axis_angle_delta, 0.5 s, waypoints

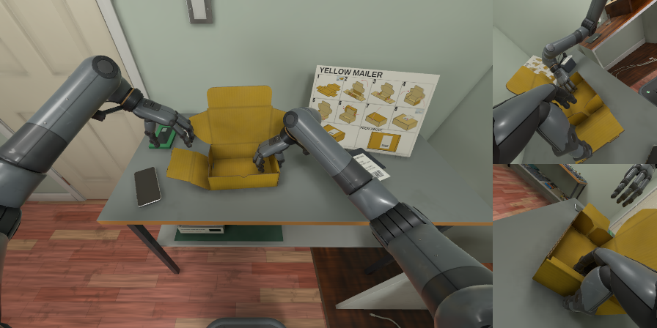R 611 -83 20, 2 -4 -100, 2 100 -4, 36, tips 16 19 124, 26 71 124, 6 72 124, -14 67 121. L 583 226 165, 1 -6 -100, -4 100 -6, 84, tips 17 0 123, 28 -100 124, 6 -100 124, -17 -100 121. Base. Head 0 47. Camera 127 0 555, 68 0 -73, 0 -100 0

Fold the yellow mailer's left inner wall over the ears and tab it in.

right position: 0.0 -0.2 -1.1; rotation: -1.00 -0.05 -0.02 1.0; gripper: 3.5; thumb: 0.0 0.2 0.0; index: 0.0 0.1 0.1; middle: 0.0 0.0 0.0; ring: 0.0 0.0 0.0
left position: -1.0 8.8 -6.5; rotation: -0.16 0.13 0.98 2.6; gripper: 4.9; thumb: 0.0 -1.6 0.0; index: -0.1 1.7 0.0; middle: 0.0 1.8 0.1; ring: 0.2 1.9 0.0
base: 0.0 0.0 0.0
